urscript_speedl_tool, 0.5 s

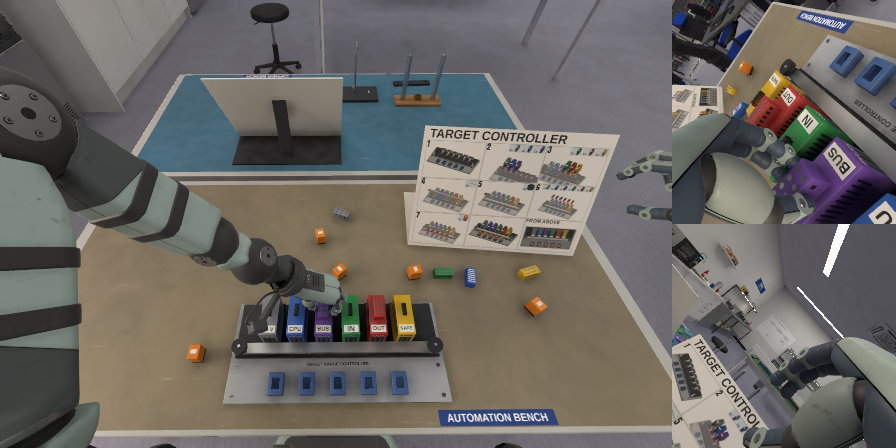R 420 311 294, -22 76 61, -26 -65 72, 37, tips 13 14 105, 20 64 106, 5 64 105, -8 34 55. L -23 570 226, 2 100 3, -100 2 -3, 16, tips 10 -23 105, 20 -51 105, 4 -52 104, -9 -36 46. Base. Head 0 53. Camera 1492, 0 80 61, 100 0 0

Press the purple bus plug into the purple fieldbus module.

speedl(in_tool([0.000, 0.000, 0.000, 0.00, 0.00, 0.00]), a=5) # right
rq_move(137) # right
set_thumb([0.000, 0.000, 0.000]) # right
set_index([0.000, 0.000, 0.000]) # right
set_middle([0.000, 0.000, 0.000]) # right
set_ring([0.000, 0.000, 0.000]) # right
speedl(in_tool([-0.011, -0.001, -0.019, 0.00, 0.00, 0.00]), a=5) # left
rq_move(165) # left
set_thumb([0.002, 0.018, 0.000]) # left
set_index([0.001, -0.017, 0.000]) # left
set_middle([-0.001, -0.019, 0.001]) # left
set_ring([0.000, 0.002, 0.006]) # left
set_base([0.000, 0.000, 0.000])
set_head([0.00, 0.00])
